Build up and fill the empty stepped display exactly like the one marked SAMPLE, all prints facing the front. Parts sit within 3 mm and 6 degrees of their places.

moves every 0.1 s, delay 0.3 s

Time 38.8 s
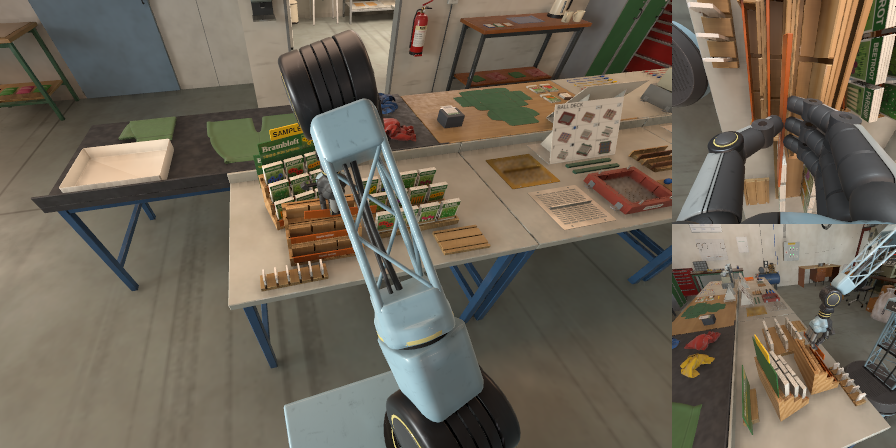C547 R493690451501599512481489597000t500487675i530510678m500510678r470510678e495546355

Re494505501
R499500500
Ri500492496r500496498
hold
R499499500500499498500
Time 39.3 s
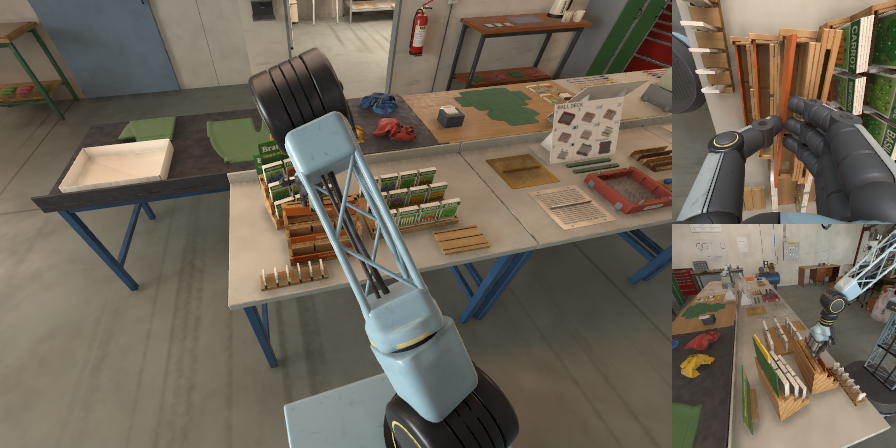C547 R481690453502599510480490598000t500487675i530511678m500510678r470509677e488550355

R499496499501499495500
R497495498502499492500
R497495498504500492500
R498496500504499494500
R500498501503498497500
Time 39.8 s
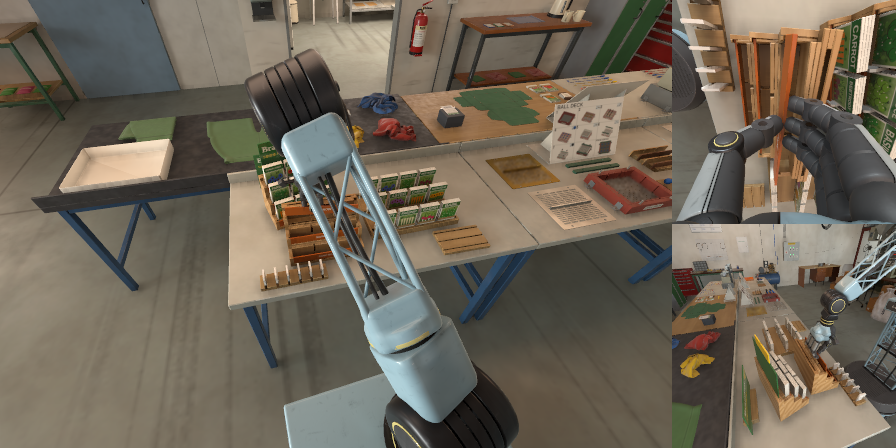C547 R480689453506599511479490597000t500487676i530511678m500510678r470509677e484550353

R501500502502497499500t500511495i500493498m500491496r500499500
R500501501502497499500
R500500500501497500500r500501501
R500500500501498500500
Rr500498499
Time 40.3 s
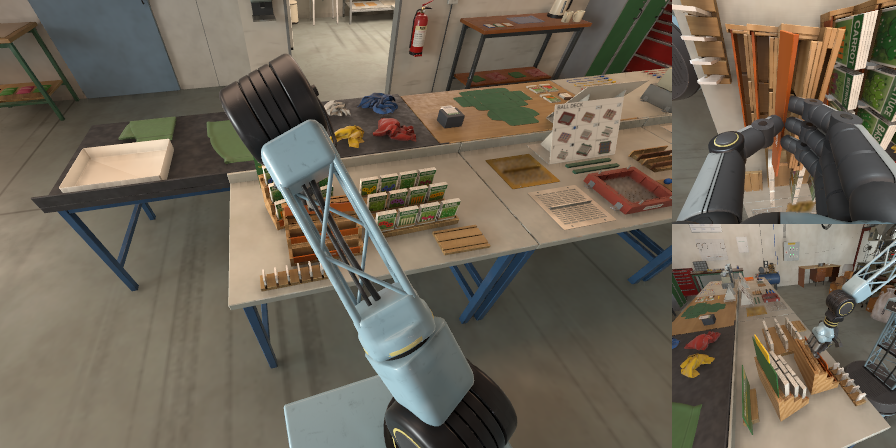C547 R480688453512598516476487596000t500487675i530511678m500511678r470506676e480550350

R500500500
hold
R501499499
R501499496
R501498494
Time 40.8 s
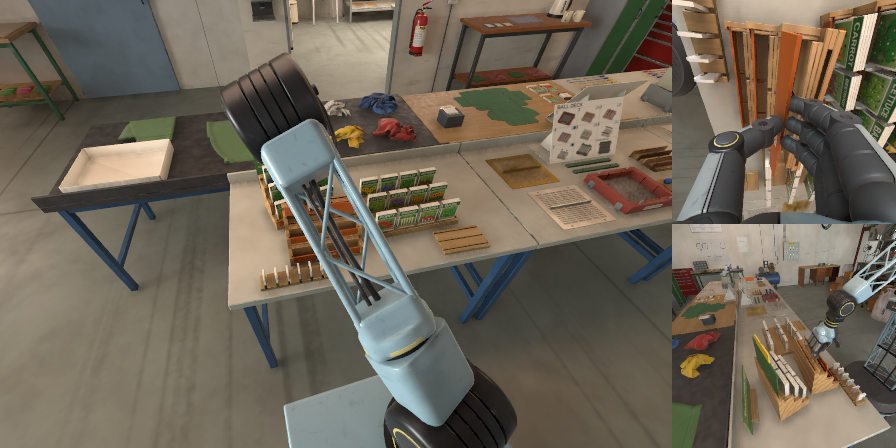C547 R480688453512598517475486596000t500487675i530511678m500511678r470506676e480550350

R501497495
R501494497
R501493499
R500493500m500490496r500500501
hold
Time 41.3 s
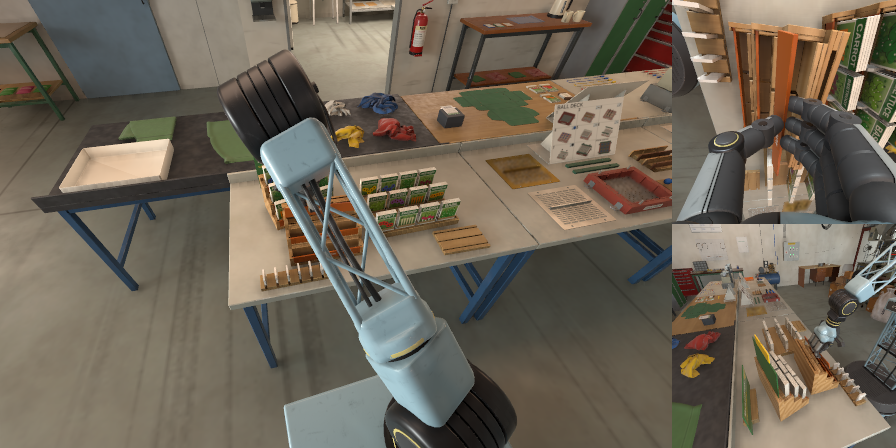C547 R480687451512598518474486596000t500487675i530510678m500511678r470506676e481548348

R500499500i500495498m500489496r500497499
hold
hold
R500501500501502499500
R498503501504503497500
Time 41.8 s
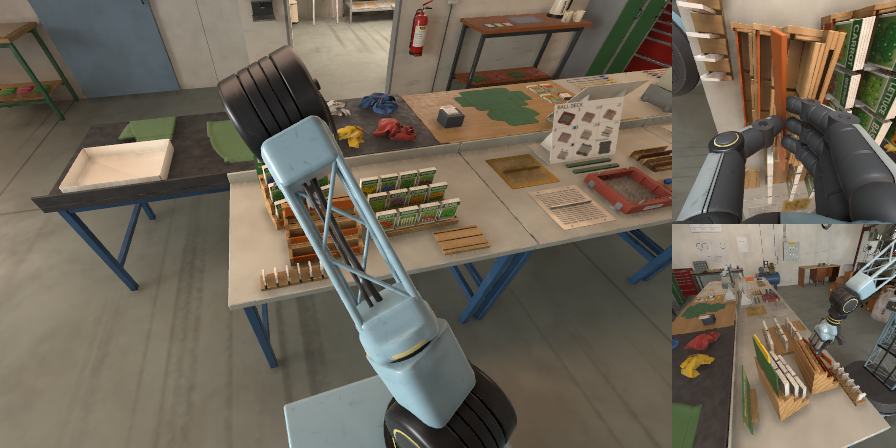C547 R480685451512598518474486596000t500487675i530508677m500511678r470507677e481547348

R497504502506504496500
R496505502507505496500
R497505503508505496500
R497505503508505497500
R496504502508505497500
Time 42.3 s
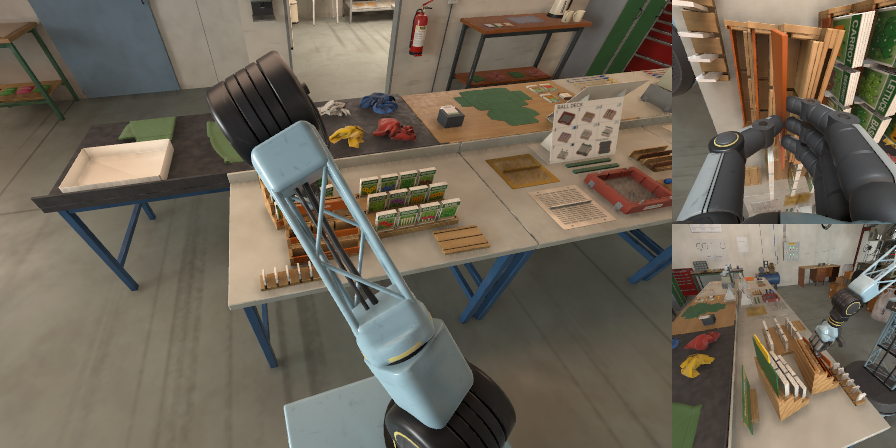C547 R480687452516596522478481596000t500487675i530508677m500511678r470507677e475550345

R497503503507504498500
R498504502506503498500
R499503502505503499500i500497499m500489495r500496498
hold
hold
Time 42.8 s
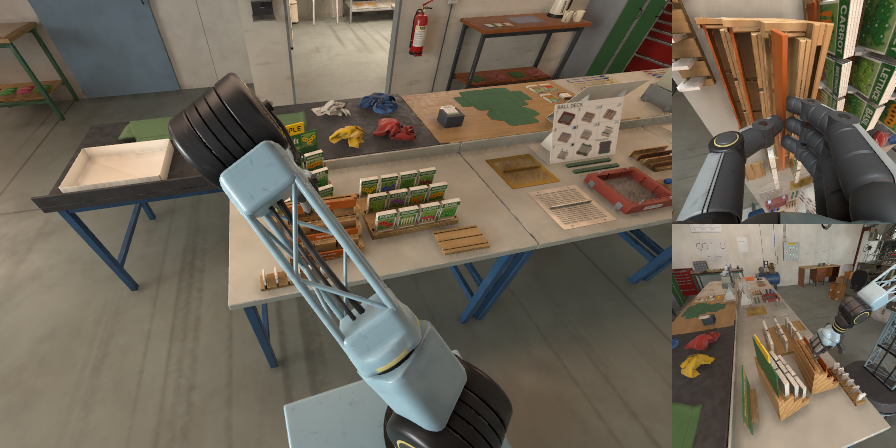C547 R478689453523592533485470594000t500487675i530508677m500511678r470507677e465554340

hold
hold
R501500499500500499500
R502500498501499498500
R503500497501499498500
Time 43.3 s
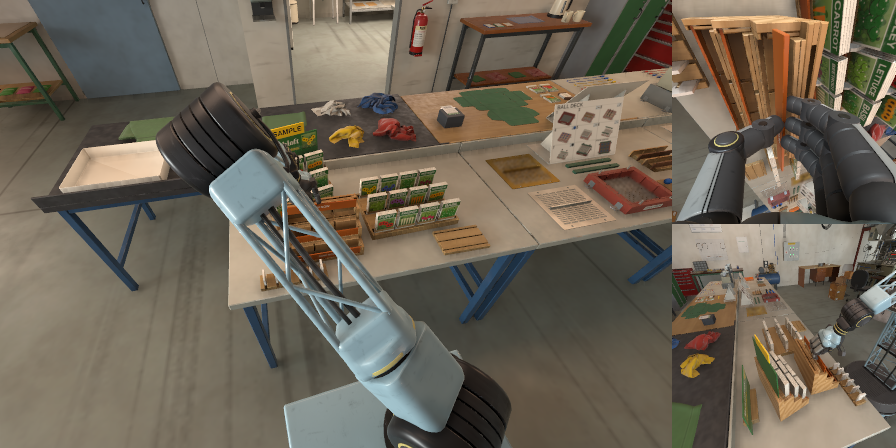C547 R478689454524590535487467594000t500487675i530508677m500511678r470506677e463555338

R503499497501499498500
R503499497501499498500
R503500497501499498500
R501500498
hold
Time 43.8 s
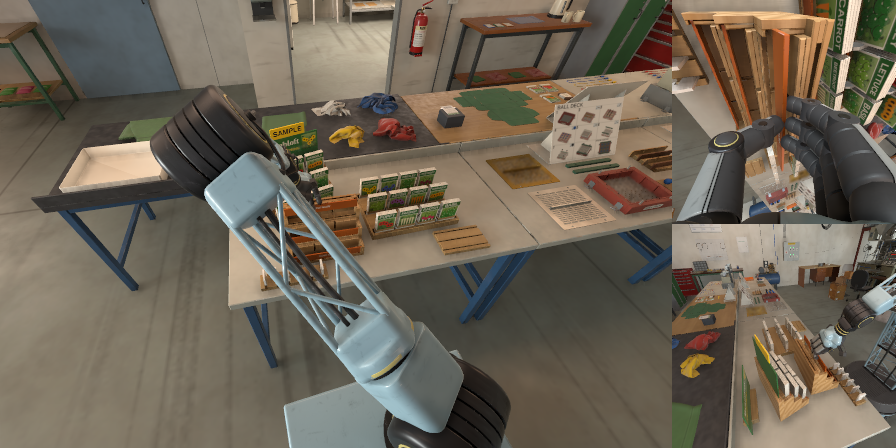C547 R479689453526589537484466593000t500487675i530508677m500511678r470506677e461556336

hold
hold
R500500500500499500500
R500501500
R501503500
R500505499
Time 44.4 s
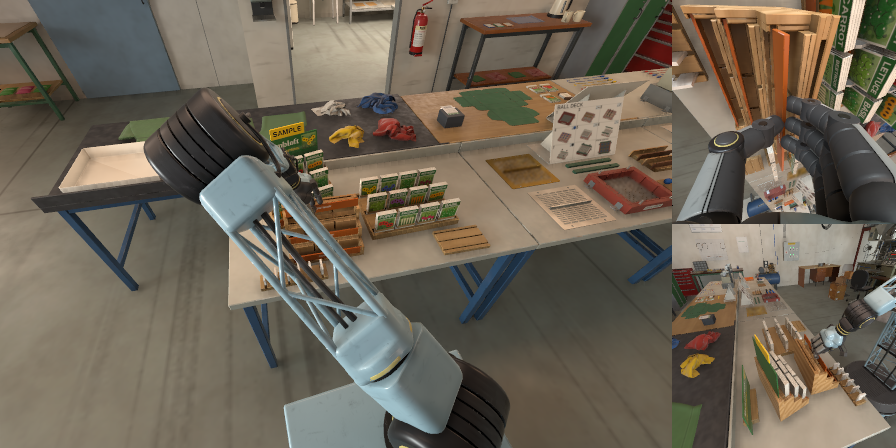C547 R479689452527589537483466593000t500487675i530508677m500511678r470506677e460556336

R499505499
R498503500
R499501500499500500500
R500500500499500501500
Ri500497499m500488495r500496498
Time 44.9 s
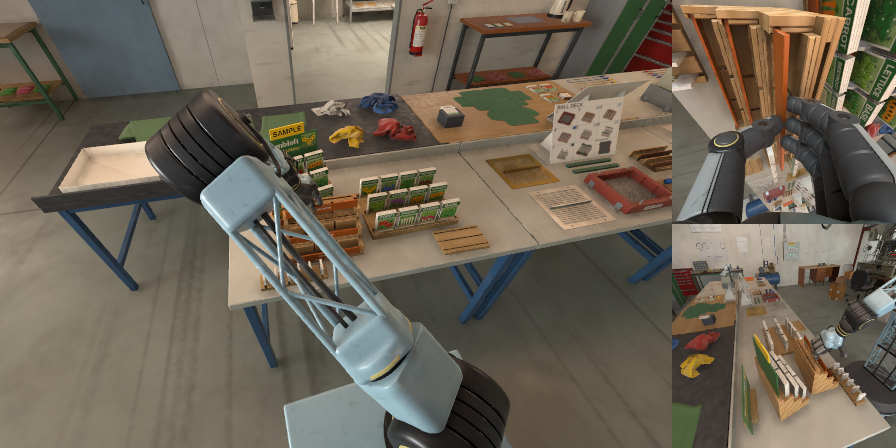C547 R479691452527589538482466592000t500487675i530508677m500511678r470506676e460557336

hold
hold
hold
R500500500
R499500500
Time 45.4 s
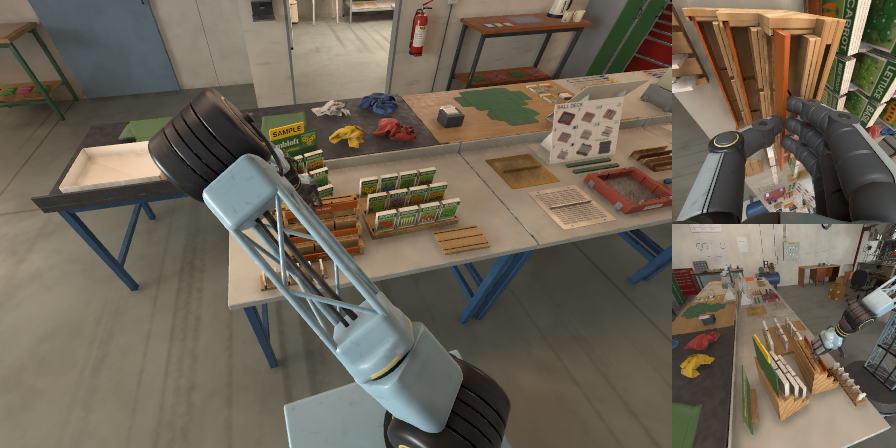C547 R479691452526589537483467593000t500487675i530508678m500511678r470506676e461556337

R499501500500499501500
R500502500
R500502500500500502500
R500502500
R500503500
R500503500500500501500
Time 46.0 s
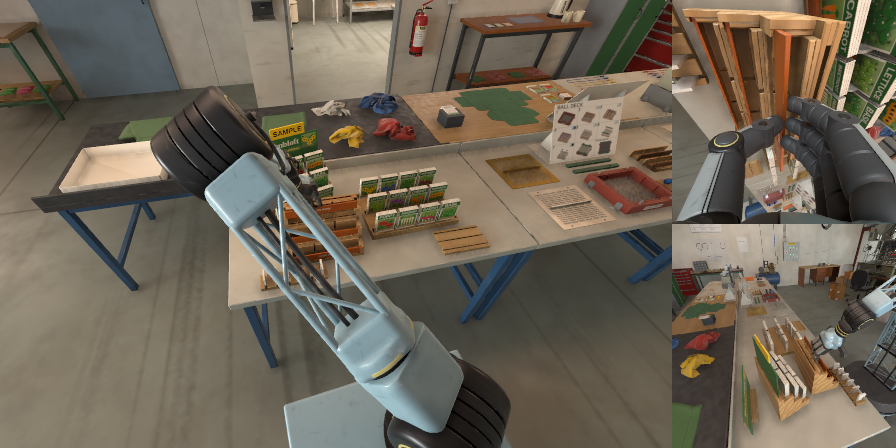C547 R478692452525590537482467593000t500487675i530508678m500511678r470506676e462556338

R500502500
hold
R500500499
hold
R500501499501500501500t500509497i500497499m500489495r500497499
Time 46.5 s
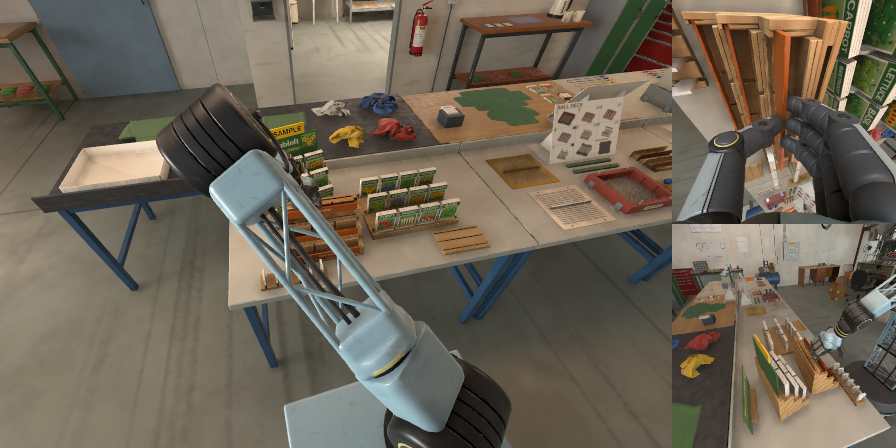C547 R479693452523590537483466593000t500487675i530508678m500511678r470506676e463556339

R500504498506500501500t500507497i500499499m500490495r500498499
R500507497511500502500t500506498i500499500m500491496r500499500
R500510497516500503500t500505499i500499500m500492497
R500511497518500504500t500504499i500499500m500493497r500501500
R500513497520500504500i500500499
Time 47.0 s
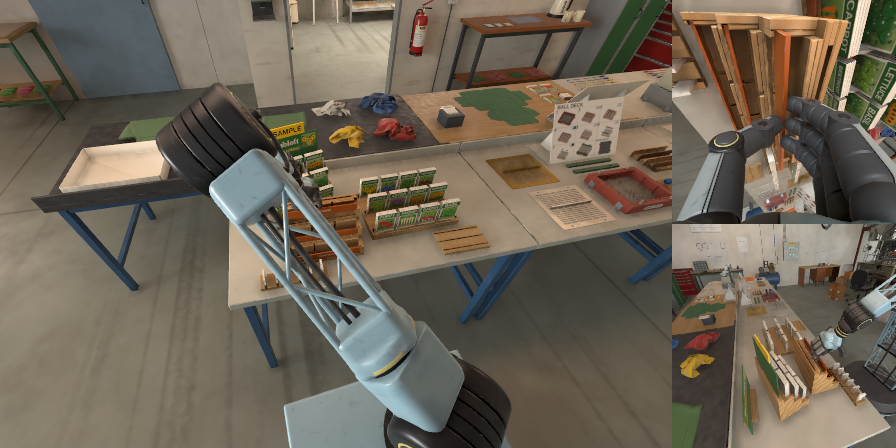C547 R479694452522589540484463592000t500487675i530508678m500511678r470506676e462556338

R500512498520500504500i500497499m500496499r500501501
R501513498518500503500m500498500
R501512500516500503500m500500501
R501510501512500502500i500498499
R500509502508500501500m500499500
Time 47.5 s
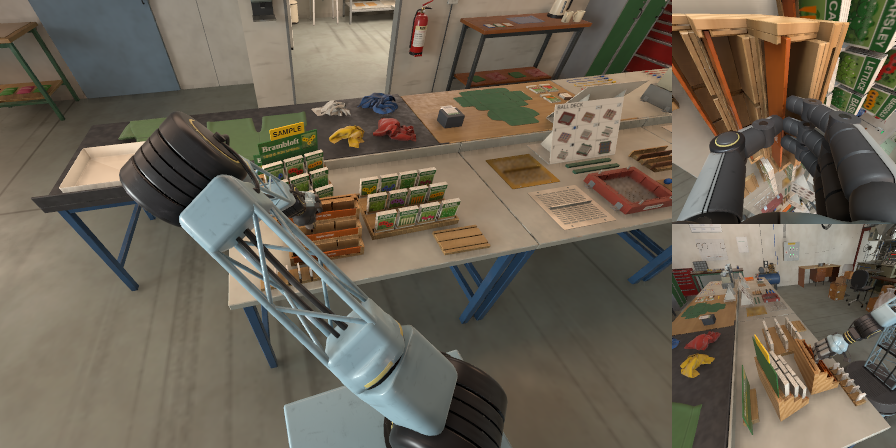C547 R479700451517573567488434575000t500488676i530509678m500506676r470507677e448565329

R500509503
Rt500503499m500498500
Ri500495498
hold
Rt500502500i500496499m500497500
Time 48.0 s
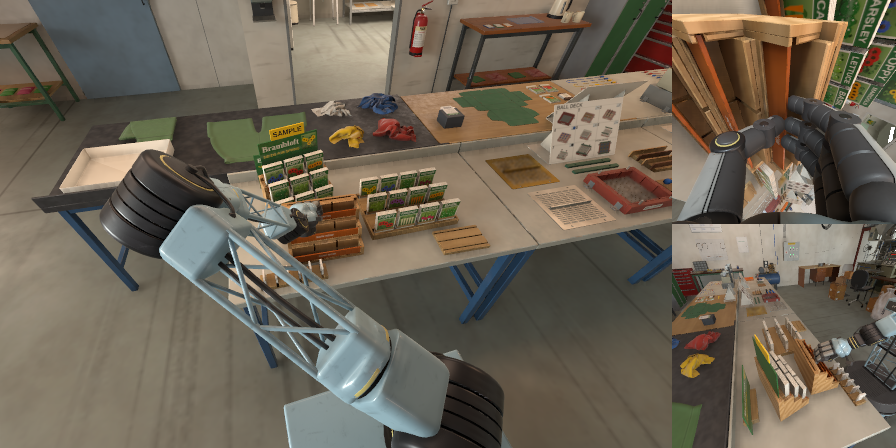C547 R479702450515562577490424564000t500490675i530511679m500509677r470507677e442572327

R500503503t500501500i500499500m500499500
R500501502t500499500i500501500m500499500
R500498501m500500499r500501500
R501494499t500499500m500501500r500502500
R501484499499500500500t500499500i500501500
R501476499497500499500t500496500i500504500m500503500r500504500
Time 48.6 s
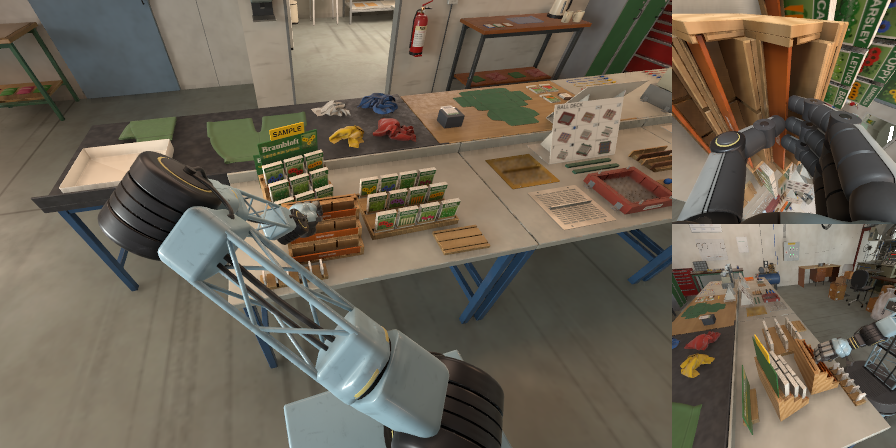C547 R479702450516562577490424564000t500489675i530512679m500511678r470507677e442571325

R500478499491500498500t500493500i500507499m500506500r500509500
R500485500484500497500t500493501i500505499r500508501
R501489501480500496500m500504500r500506501
R501489500479500496500t500497501
R500489499479500496500r500502500
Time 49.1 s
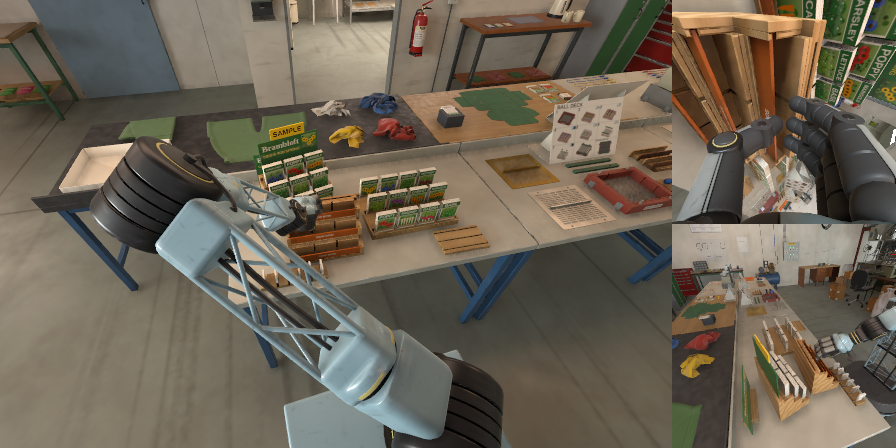C547 R479694449517568572488429570008t500484675i530517679m500515678r470513677e449560325

R500489500479500496500
R500490501479500496500
R500490500479501497500
R500490500479501497500
R500491500480500497500
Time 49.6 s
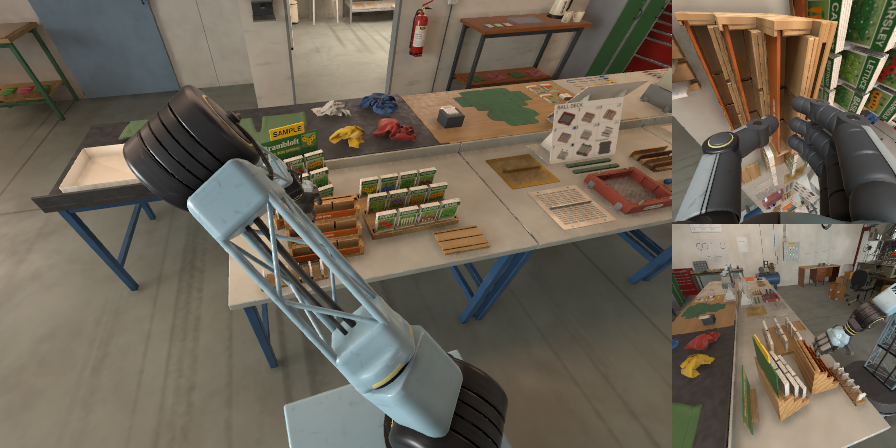C547 R479689448522587544483459590014t500480676i530519678m500518678r470518678e462551333

R500493501484500497500
R499494500488499498500
R498493497493497498500
R496491495496494499500
R492491491498489500500
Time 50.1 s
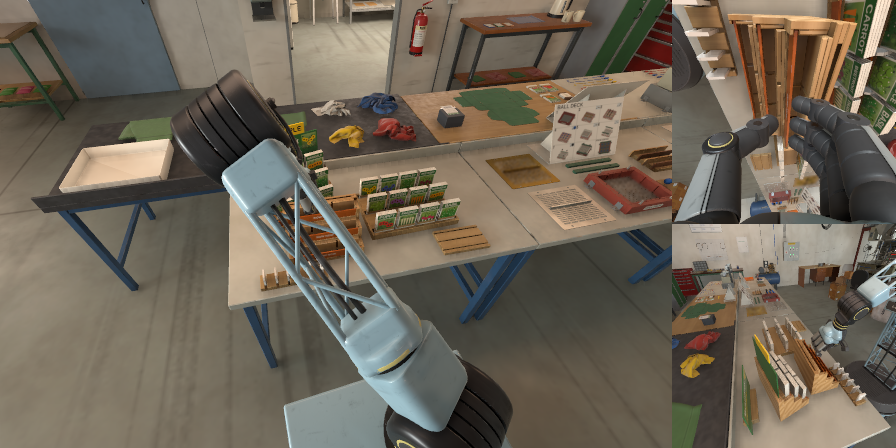C547 R479684447528595515482490598014t500480676i530519678m500518678r470518678e468553343

R490493488498484500500
R487496485499481499500
R483498482499481499500
R479500478499481499500
R479501476498481499500
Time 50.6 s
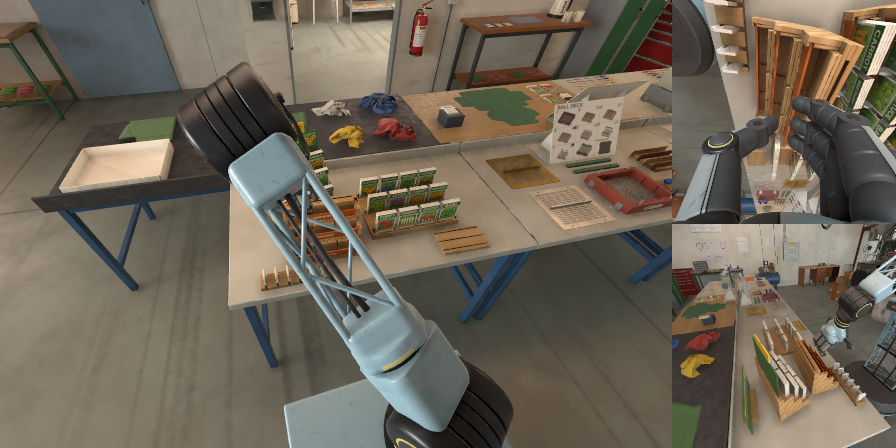C547 R476680444527595514464496593014t500480676i530519678m500518678r470518678e471548339

R480502477498481499500
R481502480498481499500
R482502481498481500500
R484502481498481500500
R484502482498481500500
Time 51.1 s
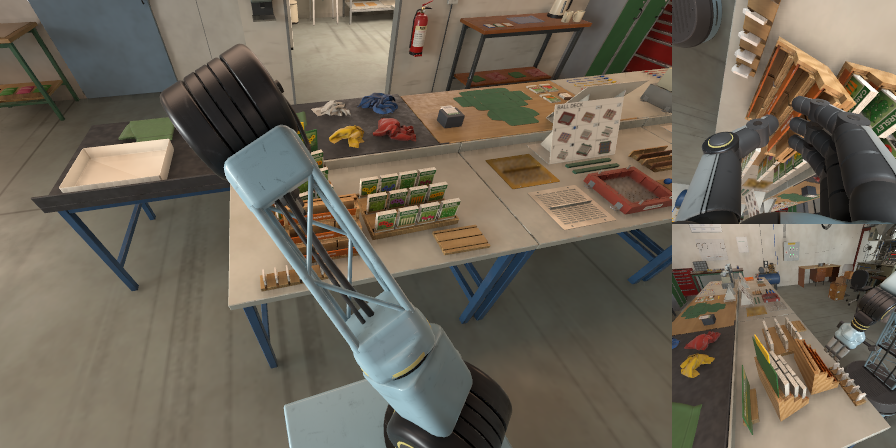C547 R465681433523595521435499576014t500480676i530519678m500518678r470518678e472541331

R483502482498481499500
R483502482499481499500
R483502481499481500500
R483502481498481500500
R483502481498481499500e504494495
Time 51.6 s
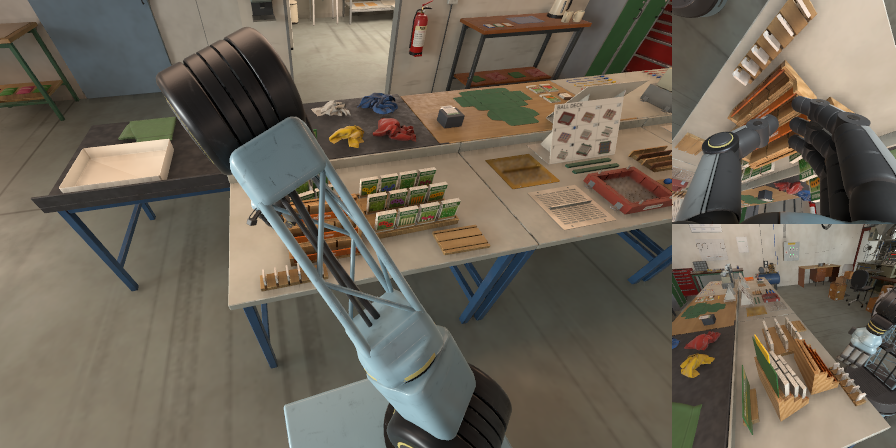C547 R456682423516596524413502549014t500480676i530519678m500518678r470518678e475536327

R480503478498481499500e502494493
R476504474498481500500
R477504476498481500500
R481505480498481499500
R486505485498482499500
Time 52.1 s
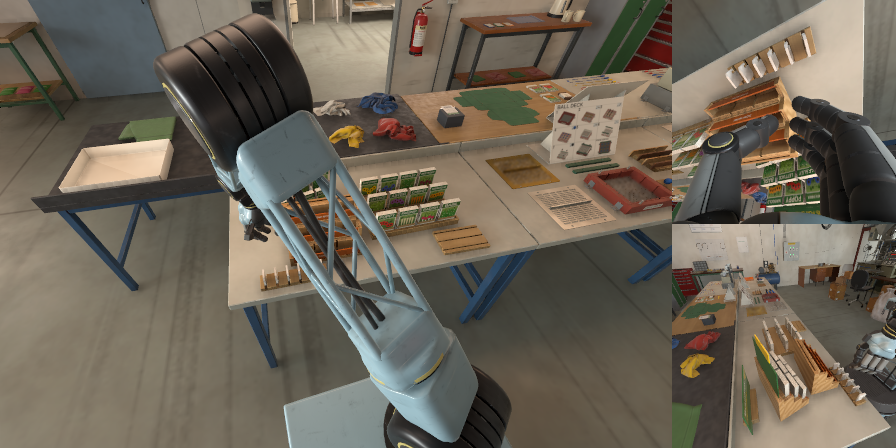C547 R446683413509596526402504517014t500480676i530519678m500518678r470518678e477533324

R490505488498483500500
R494505492499486500500
R496505495499490500500
R498503498499495500500
R499501500
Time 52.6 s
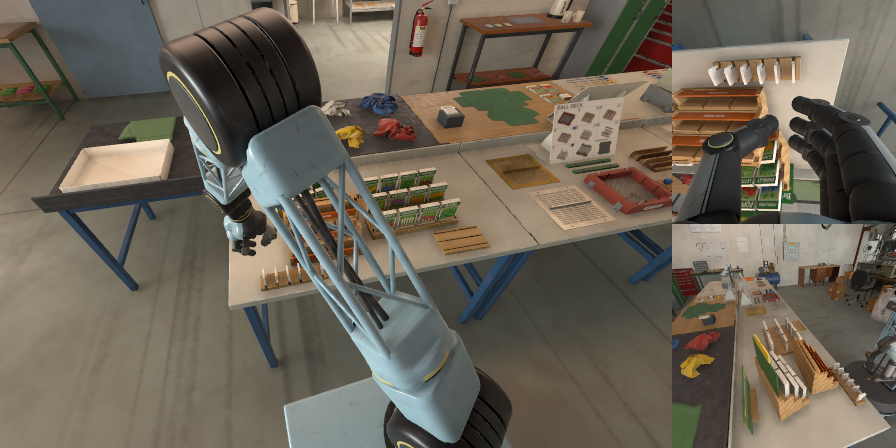C547 R438686404502597525401506485014t500480676i530519678m500518678r470518678e480531325

hold
hold
R500501500
R501504500e499504499
R501510500e499510499
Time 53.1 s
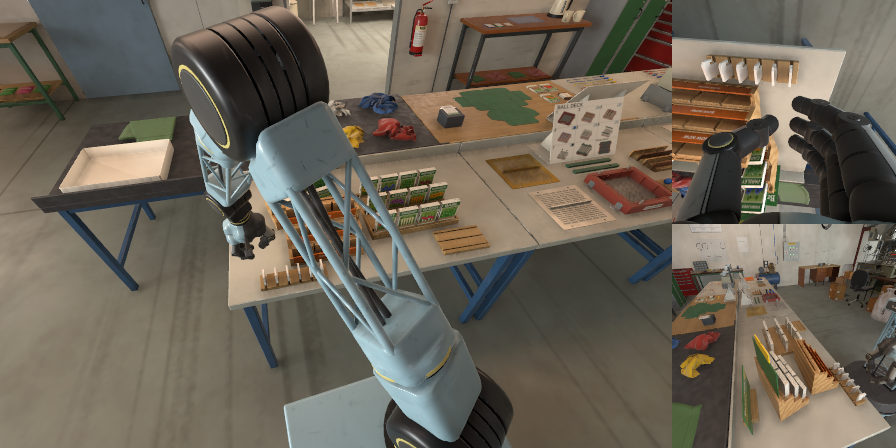C547 R437687403500597525403506478014t500480676i530519678m500518678r470518678e481532326

R500517500e500517499
R500524500e499523501
R500527500e498525501
R500526500e498524501
R500523500e499522500
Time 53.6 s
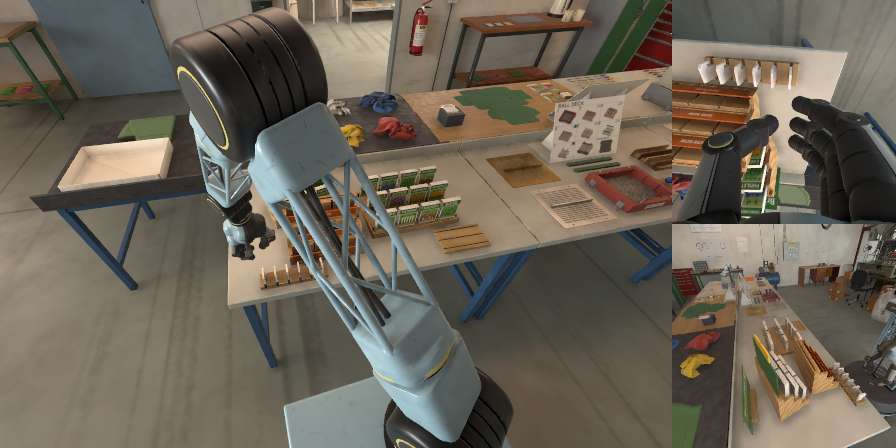C547 R437688403500597524403506478014t500480676i530519678m500518678r470518678e480533326

R500521500e500521500
R500520500e501521500
R500521500e501521500
R500521500e500521499
R500521500e500521499
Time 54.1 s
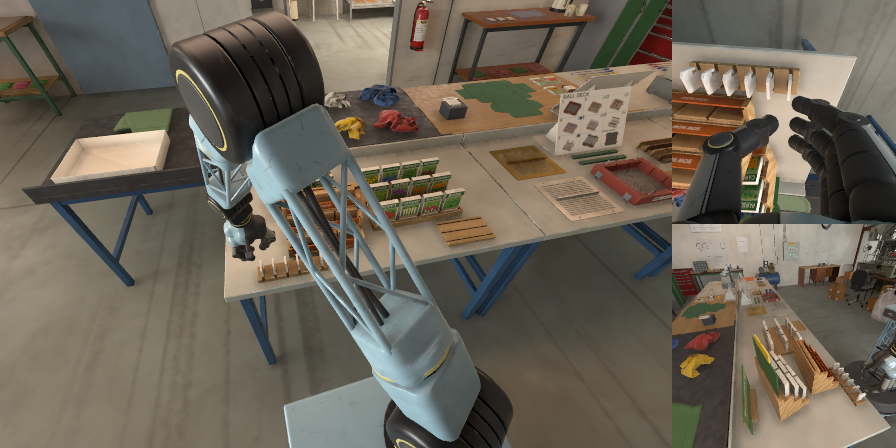C547 R437689403500597524403506478014t500480676i530519678m500518678r470518678e480534327

R500520500e501521499
R501517500e503520498
R501511500e504514497
hold
hold
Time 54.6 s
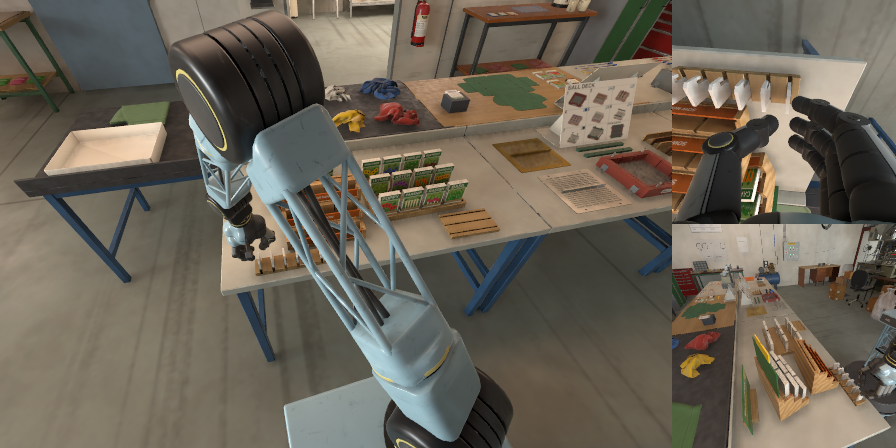C547 R437689403500597524403506478014t500480676i530519678m500518678r470518678e480533326

R500501500
hold
hold
Rt500501500i500503499m500501500r500494498
Ri500506502
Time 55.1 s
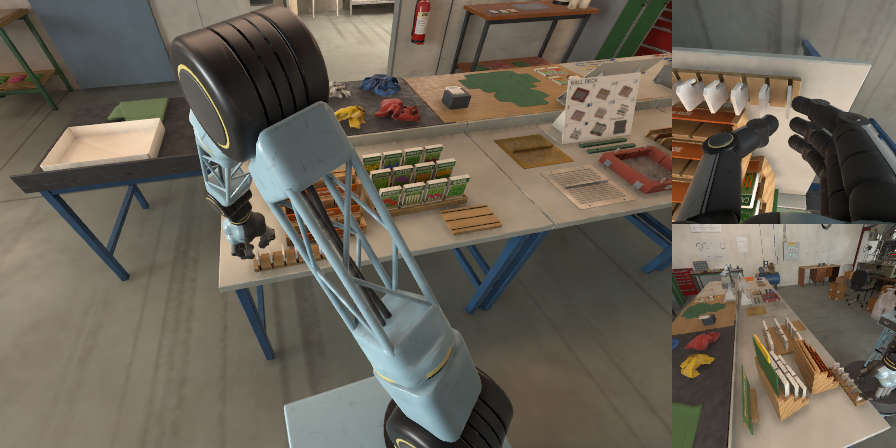C547 R437687403500597524403506478014t500480676i530519678m500518678r470518678e481532326

Ri500507502r500494498
Ri500507501r500494497
Ri500505501r500494497
Ri500505501r500494497
Ri500506501r500494497
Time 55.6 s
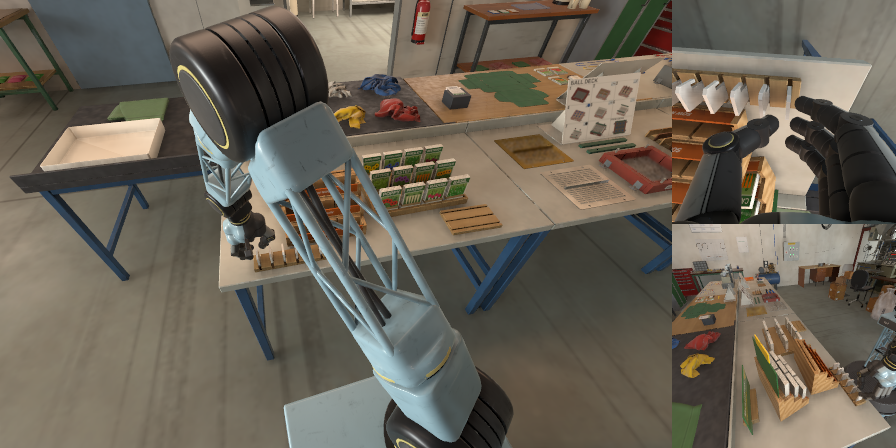C547 R437687403500597524403506478014t500481676i530524680m500518678r470512676e481532326

Rr500494497
Ri500504500r500494497
Ri500504500r500494497
Ri500505500r500494497
Ri500505500r500494497
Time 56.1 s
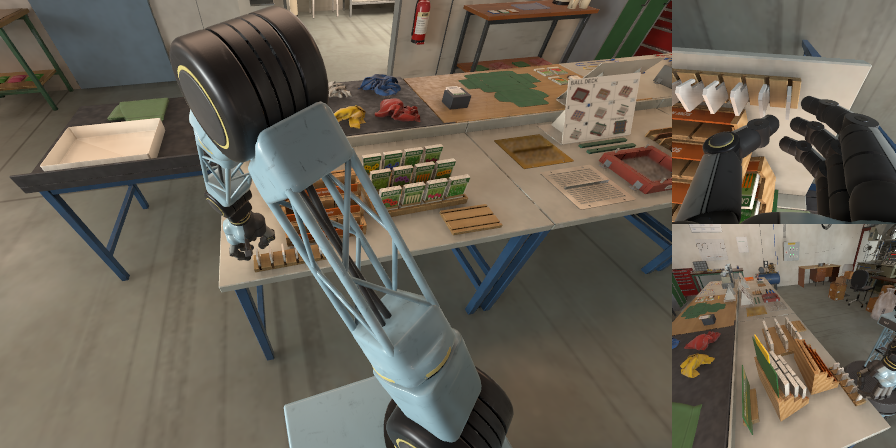C547 R437687403500597524403506478014t500481676i530532681m500519678r470503671e481532326

R500501500i500505500r500494496
R499505497i500505500r500494496
R498509494501500501500i500505500r500495496
R499513493i500505500r500495496
R500514496i500504499r500495496
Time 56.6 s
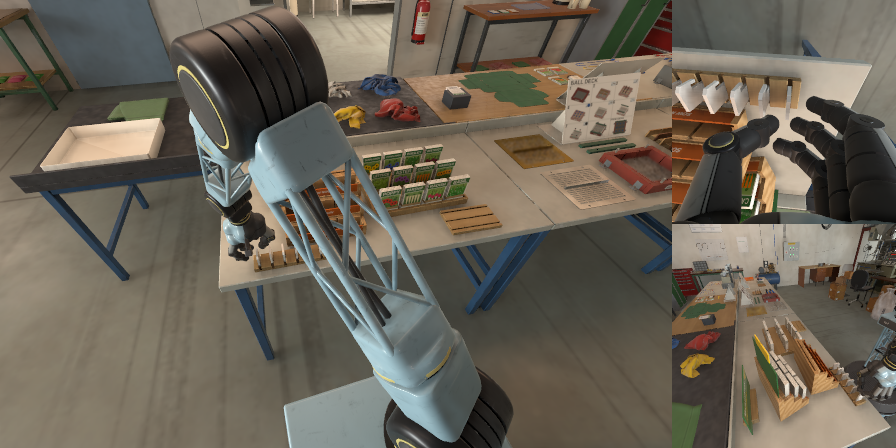C547 R437687403500597524403506478014t500481676i530539681m500519678r470494666e480532326

R500515499i500504499r500495496
R500514500i500505499r500495496
R500509499i500505500r500495496
Ri500506500r500495496
Ri500506500r500495496
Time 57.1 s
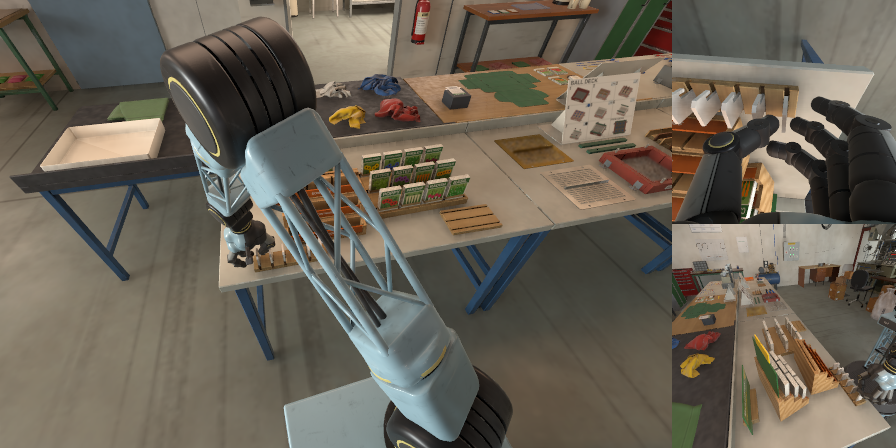C547 R436694401499597525402505478014t500481676i530545680m500519678r470486660e476535327

Rr500495495
Rt500504500i500504499m500496499r500502499
Ri500504499m500494498r500497497
Ri500504499m500494498r500497496
Ri500505499m500494498
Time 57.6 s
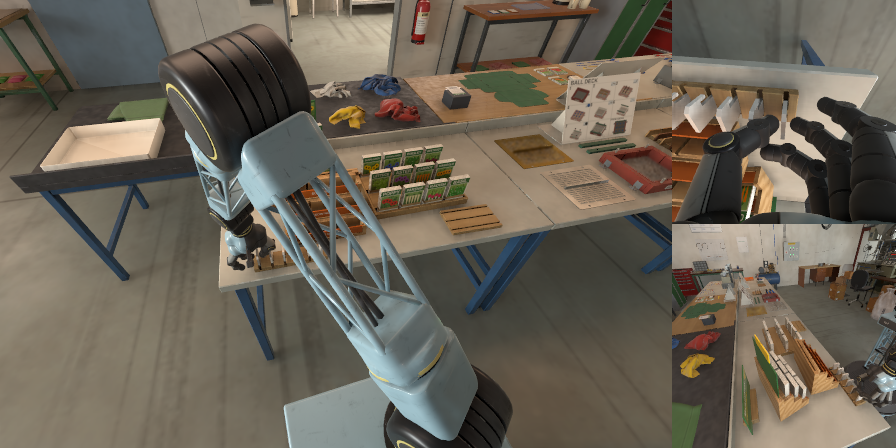C547 R436696401499597525402505478014t500481676i530553680m500518678r470479654e476536327

Ri500504499m500494497r500498497
Rm500494497r500499497
Rt500501500m500494498
Rt500502500m500494497r500499498
Rt500503499r500499497
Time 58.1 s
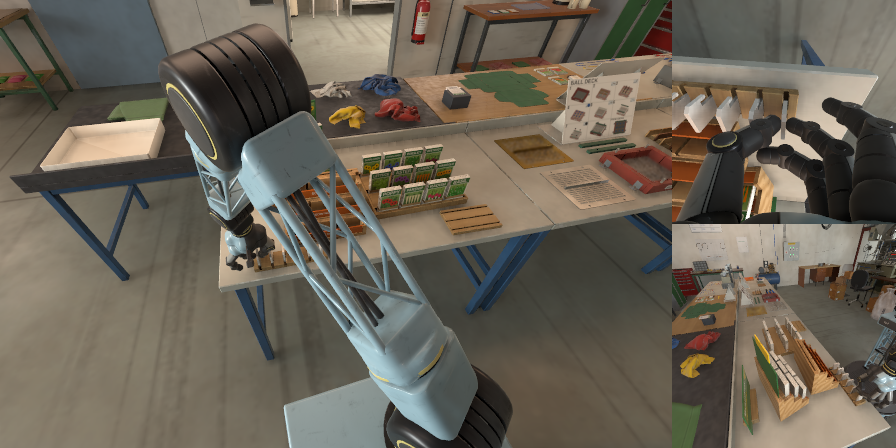C547 R436696401499597525402505478004t500484676i530559678m500511675r470477649e476536327

Rt500505499
Rt500506498
hold
hold
R500486500
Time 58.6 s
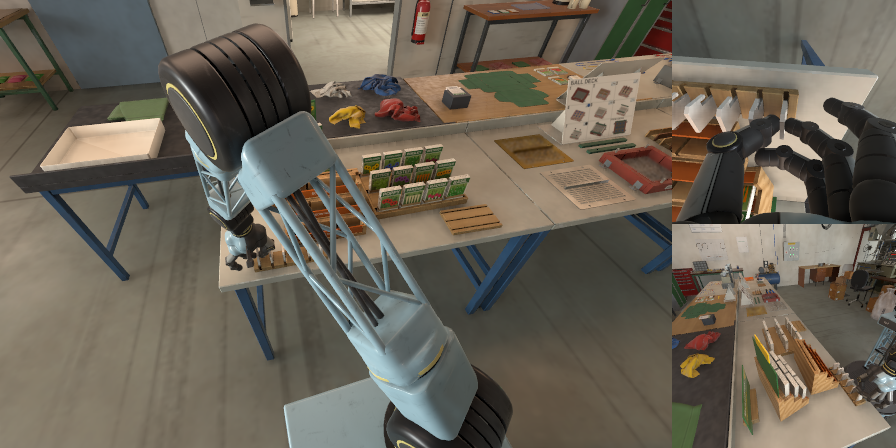C547 R436696401499597525402505478002t500485676i530560678m500510674r470475645e476536327

R501472501
R503456502
R508452505
R520455512499500500500
R532465519499501501500
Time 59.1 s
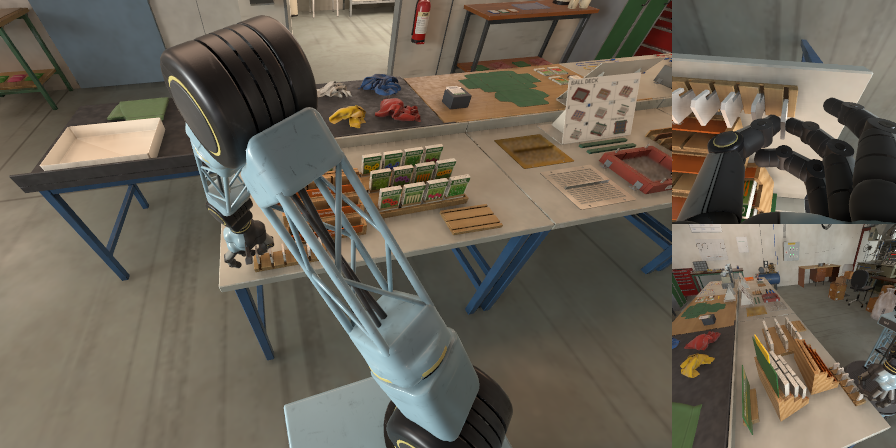C547 R437688401499597525402505478002t500485676i530560678m500510674r470475645e481530324

R543481526499501502500
R547494529499501502500
R549502531499501502500
R548505530499501503500
R549506529e527502521
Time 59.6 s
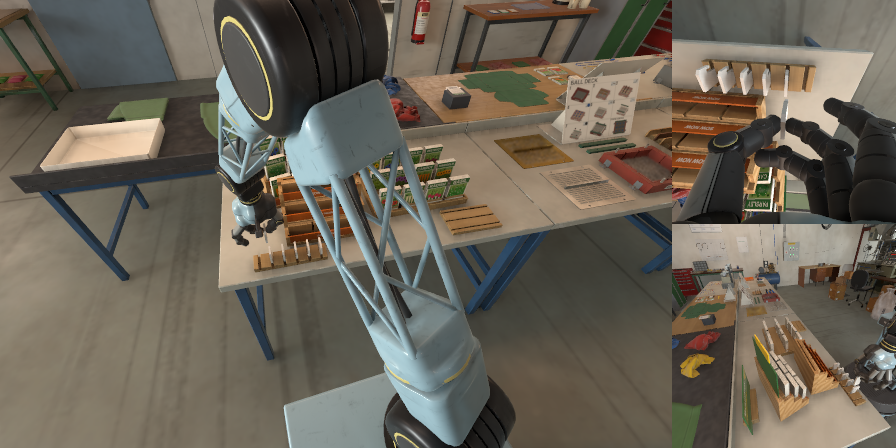C547 R451671410498597525402503479002t500485676i530560678m500511674r470475645e498522325

R549506530500500502500e527503521
R547507529500500502500e528505522
R544508527500501502500e528506522
R533511520500501502500e521507519
R520513512e512508516
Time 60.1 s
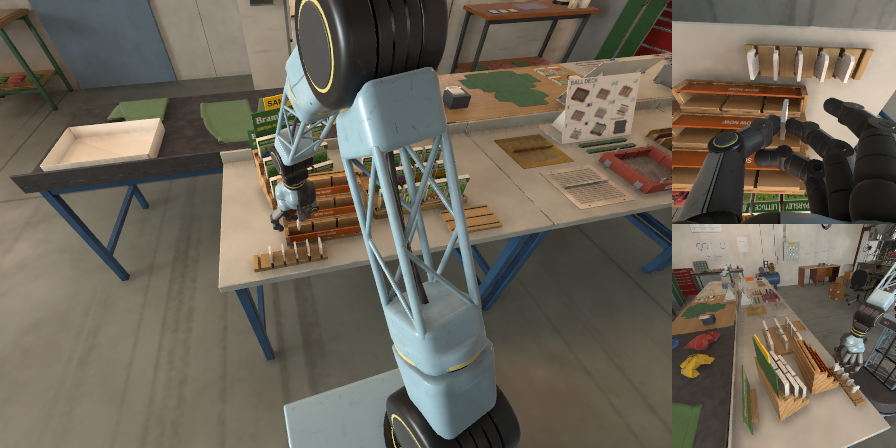C547 R476674425494597524402499480002t500485676i530560678m500511674r470475645e513523337

R508510505500500501500e505506509
hold
hold
R500500499
R500501499500500499500
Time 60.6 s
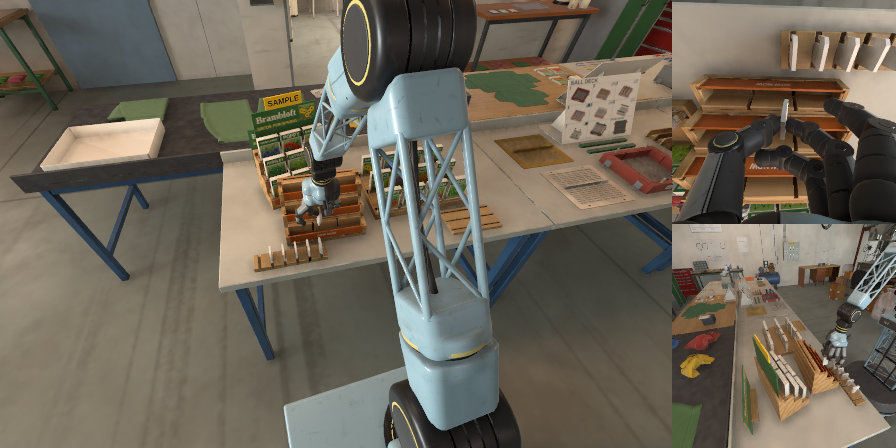C547 R488679432492597523402496481002t500485676i530560678m500511674r470475645e519526343

R498500498501500496500
R494499498502501493500
R492499497502501491500
R494499497502501491500
R497499498
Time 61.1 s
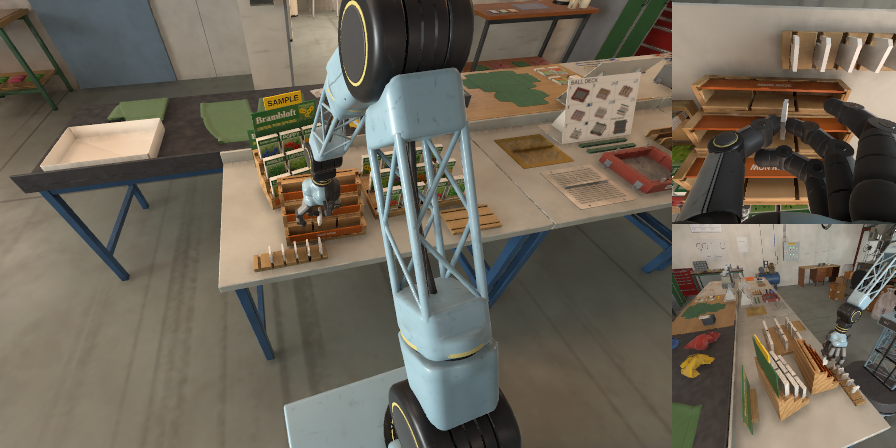C547 R487679432495597524402499481002t500485676i530560678m500511674r470475645e514526341

hold
hold
hold
R495500499
R492500498
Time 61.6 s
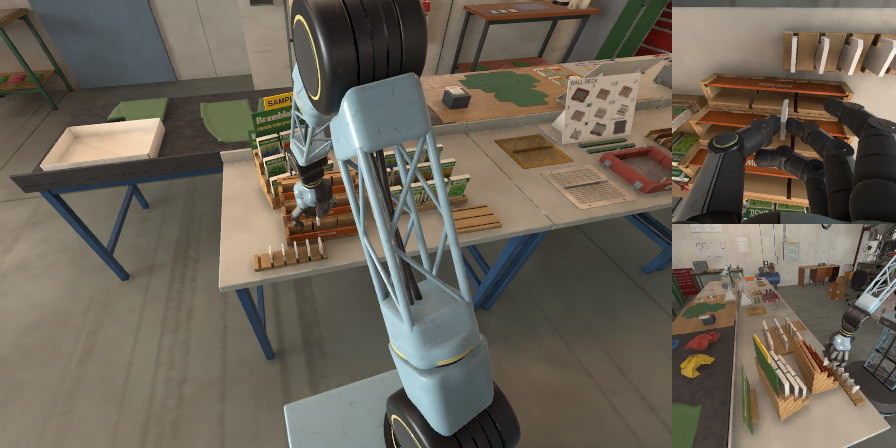C547 R486678431504596526402509482002t500485676i530560678m500511674r470475645e506527338

R490501498
R490501498
R494501499
R498502500
R501506500
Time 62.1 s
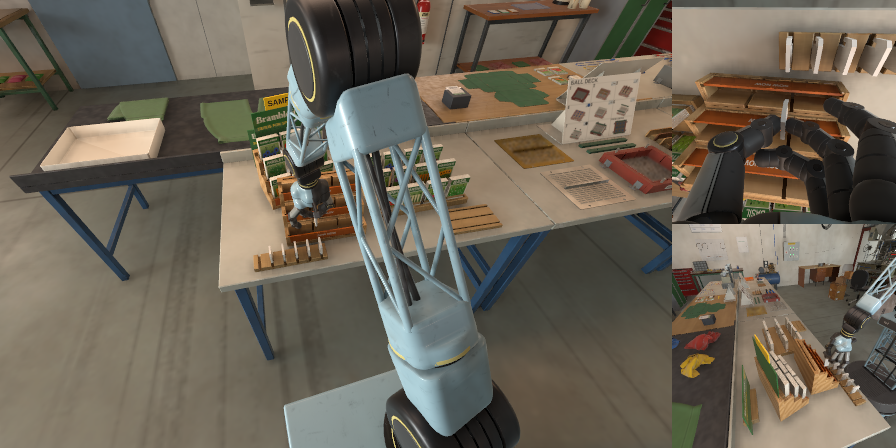C547 R482679431504596526402509482002t500485676i530560678m500511674r470475645e504527338

R500508500
R500506500
hold
hold
R500500500
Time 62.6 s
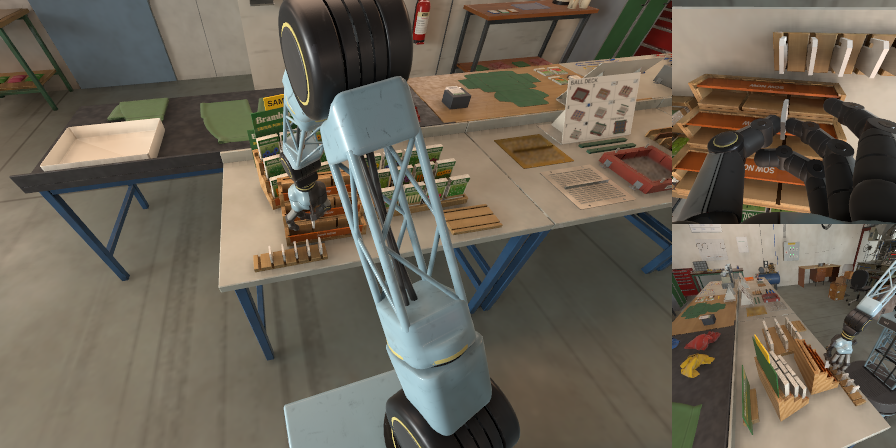C547 R481681430504596526402509482002t500485676i530560678m500510674r470475645e503528339

R500501500
R500507501501500500500
R500513502502500500500
R500516501501500500500
R500516500500500500500
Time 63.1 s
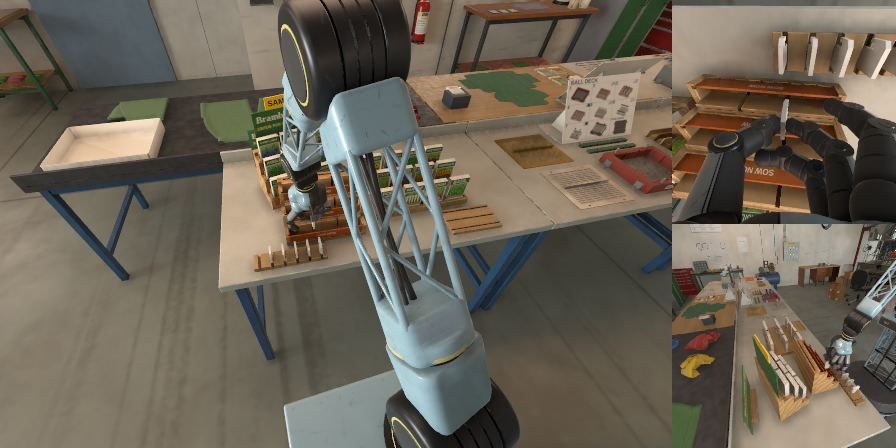C547 R481682431504596526402509482002t500485676i530560678m500510674r470475645e502529340

R500516499499500500500
R500517499
R500516500499500500500
R501514500
R501509501
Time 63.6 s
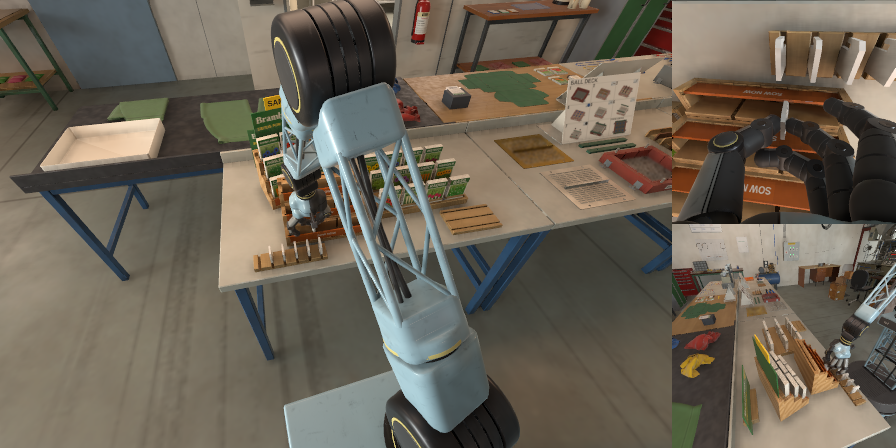C547 R481690431504596527402509482002t500485676i530560678m500510674r470475645e499533344

R500503500
R500500500
hold
Rt500495500m500503500r500499498
Rt500496499
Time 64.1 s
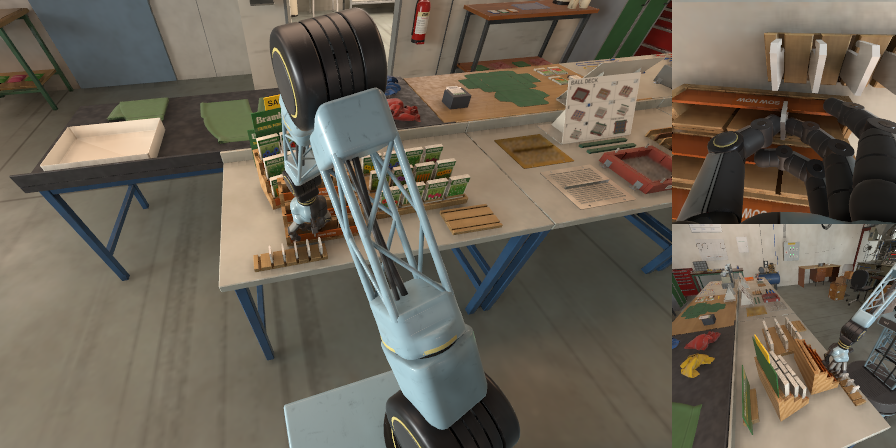C547 R481695431504596526402509482002t500485676i530560678m500510674r470475645e498536346

Rr500499498
Rt500497500m500503500r500500498
Rt500499500m500506502r500500498
Rm500504502r500500498
Rm500501501r500500498
